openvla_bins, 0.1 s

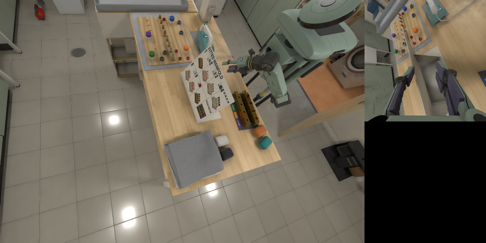R 275 -333 915, -56 -20 80, 74 32 60, 50. Base. Camera 939, 19 -36 -91

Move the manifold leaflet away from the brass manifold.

126 139 121 142 127 122 107 128 128 128
